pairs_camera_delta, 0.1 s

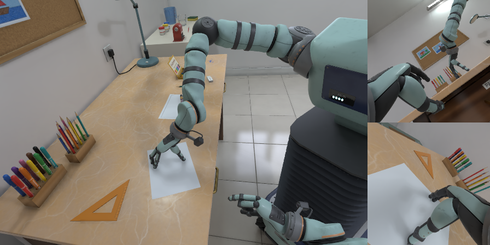R -50 135 715, 10 78 61, -97 20 -10, 81, tips 12 -11 103, 18 89 104, 3 90 105. L 146 222 558, -71 19 68, 59 69 42, 35, tips 13 -7 104, 12 -72 105, 5 -37 62. Camera 1294, -12 -78 -61

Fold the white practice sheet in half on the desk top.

R: position x=+1 y=+4 z=+4 rotation rx=+0.0 ry=+0.2 rz=-0.3 thumb thumb_x=+0 thumb_y=+0 thumb_z=+0 index index_x=+0 index_y=+0 index_z=+0 middle middle_x=+0 middle_y=+0 middle_z=+0 | L: position x=+0 y=+1 z=+1 rotation rx=+0.0 ry=+0.1 rz=-0.1 grip=+1 thumb thumb_x=+0 thumb_y=+1 thumb_z=+0 index index_x=+0 index_y=+0 index_z=+0 middle middle_x=+0 middle_y=+0 middle_z=-1
